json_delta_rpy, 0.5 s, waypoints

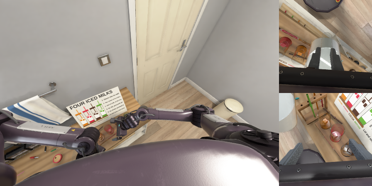R 315 128 216, 5 63 -78, 100 -9 0, 110. L 163 218 242, -2 17 -99, -85 51 10, 22. Base. Camera 127 -11 888, 57 -10 -82, -18 -98 0

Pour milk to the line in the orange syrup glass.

{"right": {"position": {"x": -0.6, "y": -0.2, "z": -0.1}}, "left": {"position": {"x": -8.4, "y": -20.4, "z": 6.0}, "rotation": {"roll": -4.1, "pitch": -1.1, "yaw": -15.4}, "grip": 0.00}}
